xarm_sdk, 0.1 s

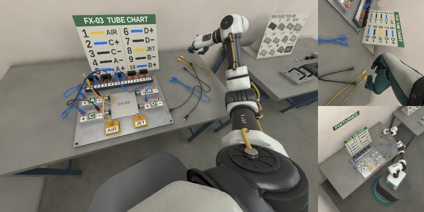R 584 -539 139, 41 -28 -87, 56 83 0, 11, tips 17 29 106, 17 65 107, 6 43 74, -10 40 66, -21 39 60. Base. Head -27 48. Camera 141 -43 487, 46 -30 -84, -45 -89 7
arm.set_servo_cartesian([584.1, -539.5, 138.6, 179.9, 29.8, 146.0])
arm.set_gripper_position(95)
arm.move_thumb(17.4, 28.6, 106.1)
arm.move_index(17.5, 65.4, 107.4)
arm.move_middle(6.2, 43.4, 74.2)
arm.move_ring(-9.6, 40.3, 66.0)
arm.move_little(-21.3, 39.1, 59.7)
base.move(0.0, 0.0, 0.0)
head.move(-26.9, 48.0)

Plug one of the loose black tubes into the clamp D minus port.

arm.set_servo_cartesian([584.9, -538.5, 138.9, 179.9, 29.8, 146.1])
arm.set_gripper_position(93)
arm.move_thumb(17.5, 28.5, 106.1)
arm.move_index(16.8, 65.0, 108.0)
arm.move_middle(5.9, 43.5, 74.9)
arm.move_ring(-9.7, 39.7, 66.5)
arm.move_little(-20.9, 39.0, 60.2)
base.move(-3.8, -31.8, 2.7)
